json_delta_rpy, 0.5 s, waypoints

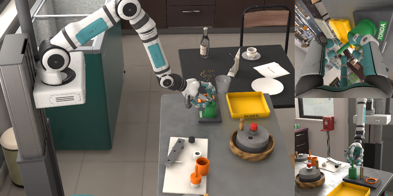R 732 88 129, 83 7 -55, -17 98 -12, 46, tips 0 -30 146, 32 -10 147, 20 27 147, -17 24 146, -32 -10 147. Base. Camera 282 -1619 1340, 8 82 -57, 99 -12 -4

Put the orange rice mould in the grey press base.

{"arm": {"position": {"x": -72.3, "y": -118.9, "z": 11.7}, "rotation": {"roll": -1.3, "pitch": 3.0, "yaw": -9.0}, "grip": 0.47, "thumb": {"thumb_x": 0.0, "thumb_y": -14.7, "thumb_z": 0.0}, "index": {"index_x": 10.9, "index_y": -3.2, "index_z": 0.0}, "middle": {"middle_x": 6.5, "middle_y": 9.5, "middle_z": 0.0}, "ring": {"ring_x": -9.8, "ring_y": 12.7, "ring_z": 0.1}, "little": {"little_x": -10.7, "little_y": -3.2, "little_z": 0.1}}, "base": {"forward": -0.1, "left": -0.1, "turn_left": 0.0}}
